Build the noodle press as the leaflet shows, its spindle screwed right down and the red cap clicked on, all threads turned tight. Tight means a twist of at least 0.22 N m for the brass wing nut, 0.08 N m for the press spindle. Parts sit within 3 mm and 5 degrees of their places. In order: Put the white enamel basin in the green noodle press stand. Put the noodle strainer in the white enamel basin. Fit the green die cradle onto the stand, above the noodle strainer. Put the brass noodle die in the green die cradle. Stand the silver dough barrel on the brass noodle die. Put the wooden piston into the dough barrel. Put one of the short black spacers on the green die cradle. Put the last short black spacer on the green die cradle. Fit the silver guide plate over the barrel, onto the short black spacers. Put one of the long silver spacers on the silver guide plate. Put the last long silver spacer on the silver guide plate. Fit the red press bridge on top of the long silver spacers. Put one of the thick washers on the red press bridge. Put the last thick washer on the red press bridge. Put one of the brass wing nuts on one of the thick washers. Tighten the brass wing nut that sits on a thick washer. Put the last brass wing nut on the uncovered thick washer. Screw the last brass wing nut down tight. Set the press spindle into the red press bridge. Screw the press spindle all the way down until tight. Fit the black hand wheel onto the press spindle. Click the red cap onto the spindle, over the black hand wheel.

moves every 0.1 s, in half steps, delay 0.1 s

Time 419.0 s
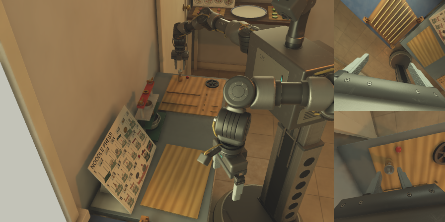C538 R517770709500600500598500481043e555667669 L538679394500600500469500595110e600603391

R499536498
R500522500
hold
hold
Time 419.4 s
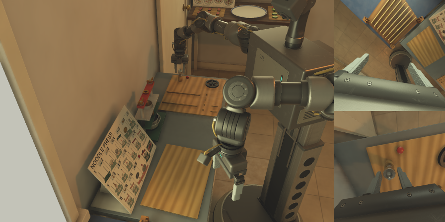C538 R517775709500600500598500482043e553670667 L538679394500600500469500595110e600603391

hold
R500500500500500500460
R500500500500500500460
R500500500500500500460
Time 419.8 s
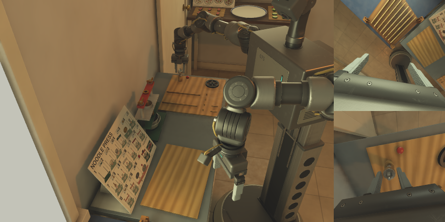C538 R517775709500600500598500482031e553670667 L538679394500600500469500595110e600603391

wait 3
R500496500
R500488500
R500470500
R500452500
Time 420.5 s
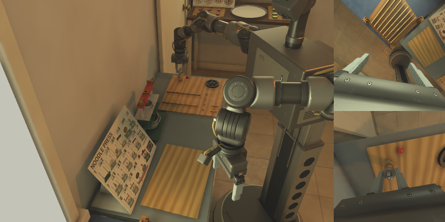C538 R517774709500600500598500482031e553669668 L538679394500600500469500595110e600603391

R500430500
R497412499
R490402495
R479400489
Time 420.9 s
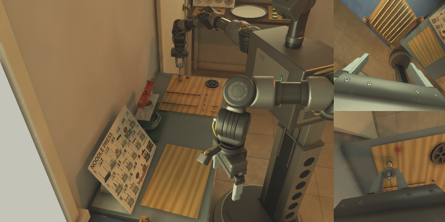C538 R517759709500600500598500482031e559663671 L538679394500600500469500595110e600603391

R464410480
R448424466
R434442451502496499500
R427456438502494499500
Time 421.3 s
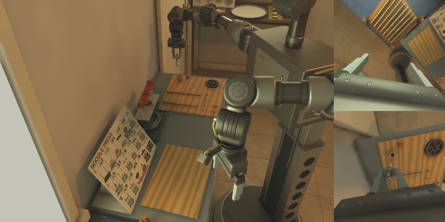C538 R509742705500600499598500482031e555660669 L538679394500600500469500595110e600603391

R429466422500490500500
R438474412500486500500
R449474402500478500500
R459474394498474501500
